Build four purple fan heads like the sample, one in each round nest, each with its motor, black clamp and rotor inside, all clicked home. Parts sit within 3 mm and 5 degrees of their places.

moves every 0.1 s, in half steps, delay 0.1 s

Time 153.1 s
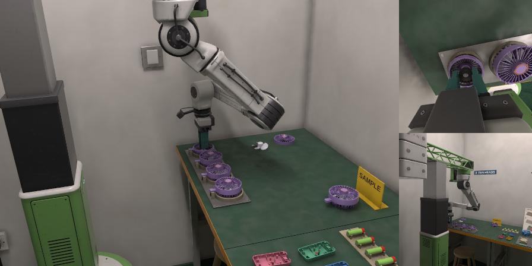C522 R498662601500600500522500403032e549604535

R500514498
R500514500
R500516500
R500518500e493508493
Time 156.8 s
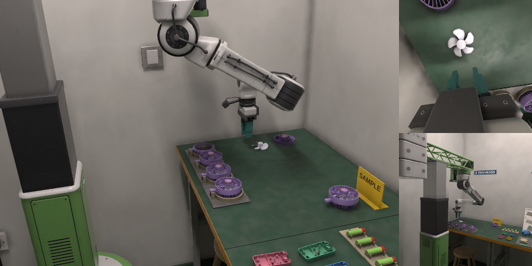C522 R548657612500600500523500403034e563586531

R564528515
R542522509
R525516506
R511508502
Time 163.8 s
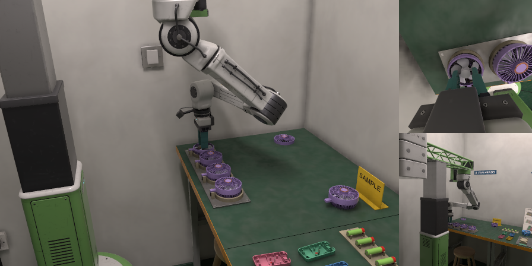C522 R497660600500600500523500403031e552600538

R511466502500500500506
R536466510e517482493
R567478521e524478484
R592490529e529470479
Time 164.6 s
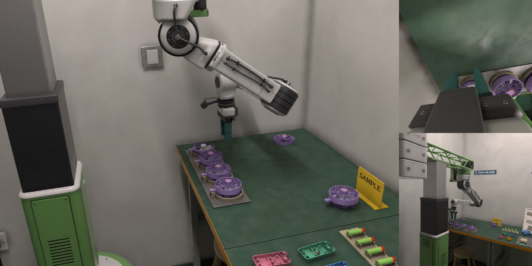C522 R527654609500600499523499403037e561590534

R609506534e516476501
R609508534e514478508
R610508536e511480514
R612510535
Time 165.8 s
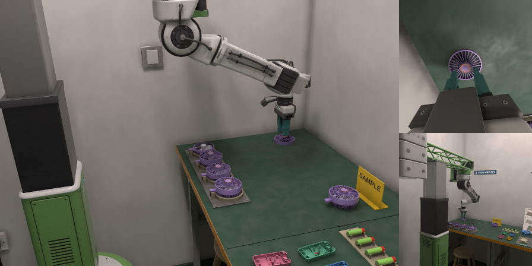C522 R585661627499600499523499403037e564579550

hold
hold
R498508500502500500500
R498516498
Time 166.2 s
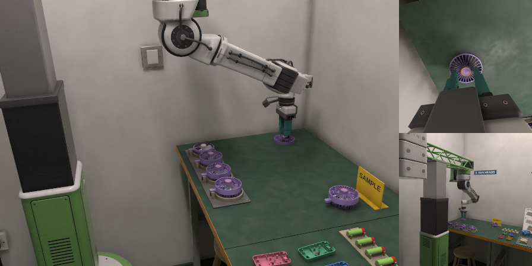C522 R586662627500600499523500403037e563579552

R500518498
R500516500500500500474
R498510500
R500506500
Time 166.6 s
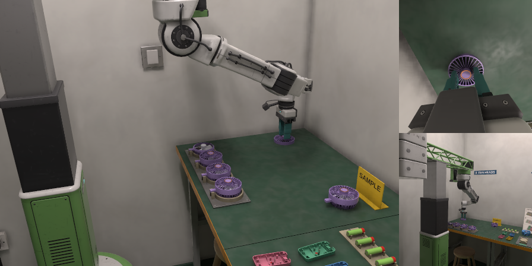C522 R586666627500600500523500403037e562581552

hold
hold
hold
hold
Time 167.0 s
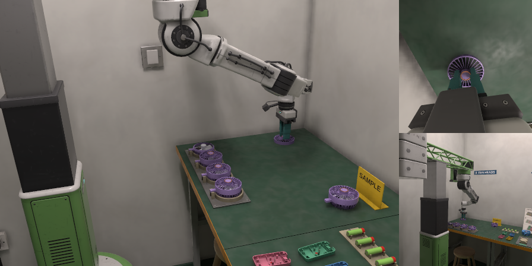C522 R586666627500600500523500403024e562581552

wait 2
R487484496
R472472493e507502472
R453466484
R431468480
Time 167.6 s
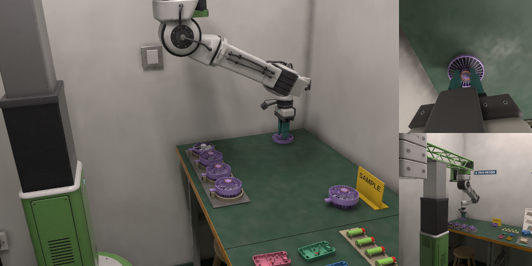C522 R584663626500600500523500403023e563581549

R412470473
R399474469
R393478468e498516464
R391480466e495518470
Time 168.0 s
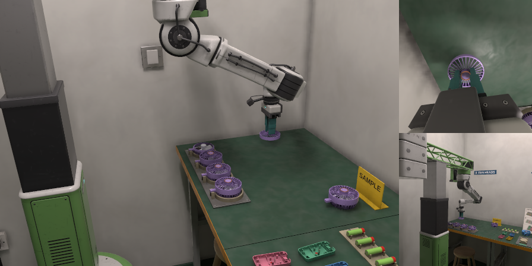C522 R564656620500600501523501403023e565583538

R391484466e492518477
R391486466e491518485
R391488468e488520492
R391490466e487520498
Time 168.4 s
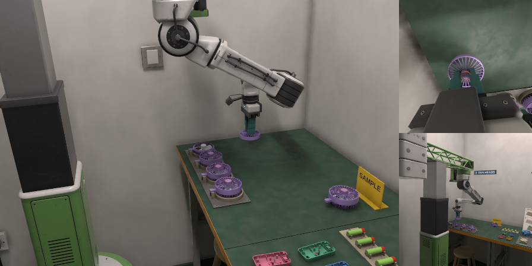C522 R544653615500600501523501403023e563586534

R391490466e485522505
R389492469e482526511
R389496469e476530516
R395498468e475530521
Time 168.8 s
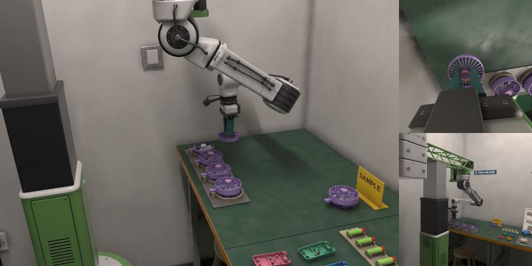C522 R518651607500600501523501403023e559592535

R408502471e475528521
R425506477e475526519
R449510485
R470512491
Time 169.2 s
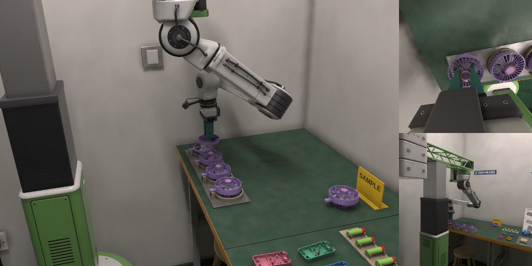C522 R502652602500600500523500403023e555596538

R487508496
hold
hold
R500498500
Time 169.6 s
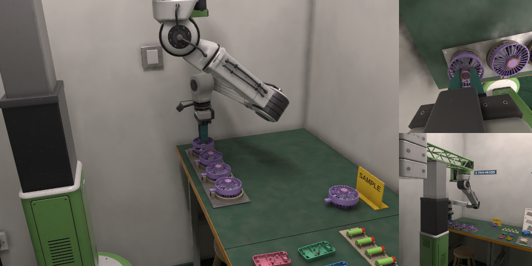C522 R498653601500600500523500403023e554598539

hold
R500504500
R500512500
R500516498
R500516498
R500516500
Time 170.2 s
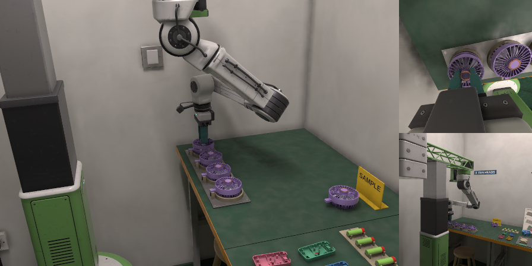C522 R498656601500600500523500403023e553599539

R500516502
R500518500
R500524500
R500526500500500498500e491512495
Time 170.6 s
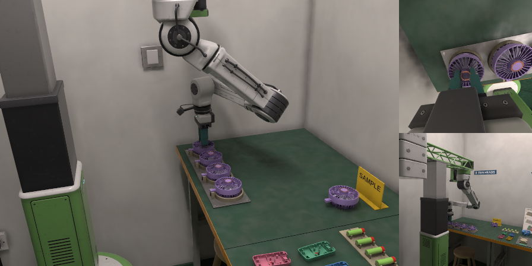C522 R498657601499600500523500403023e553599539

R500528500
R500526500
hold
hold
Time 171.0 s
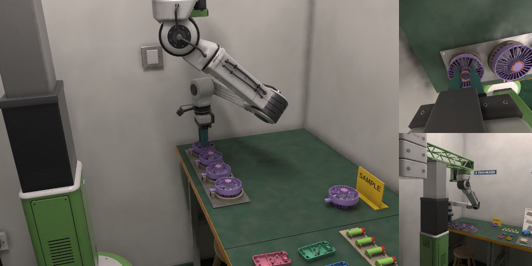C522 R498658601500600500522500403023e553599538

R500512500
R500502498500500500511
R500500498
R500498500
hold
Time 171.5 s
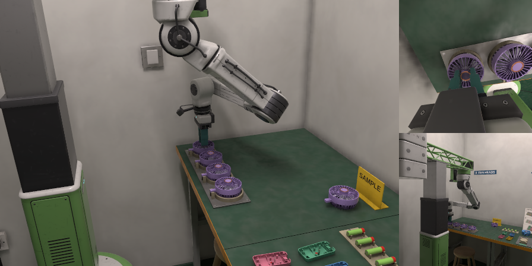C522 R498658601500600500522500403023e553599539

hold
hold
hold
hold
R500486498
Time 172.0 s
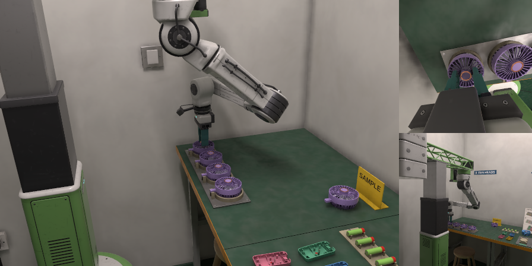C522 R498657601500600500522500403034e553599539

R500470498500500500540
R500454498500500500540
R501442496500500500540e519474515
R502430489500500500540e535448524
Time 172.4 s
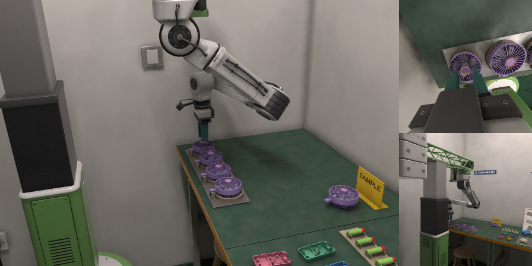C522 R498650600500600500522500403036e554597540

R503424481500500500540e544430529
R506434477500500500540e537440516
R506450475500500500536e529452505
R504468477e522460500
